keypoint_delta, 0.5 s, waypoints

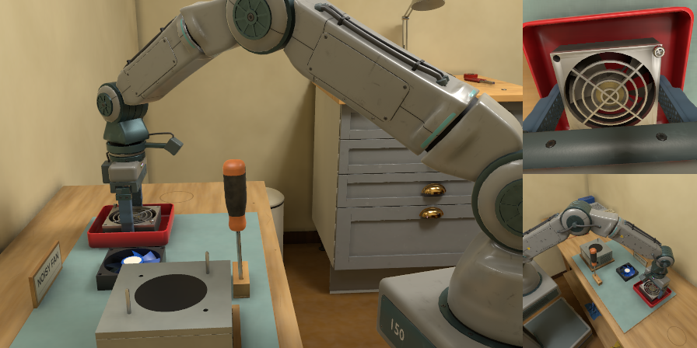R -243 373 888, 0 100 0, 7 0 -100, 92. Camera 408, 0 30 95, 100 0 0

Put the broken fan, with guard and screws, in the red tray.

R500500500499500515501500485
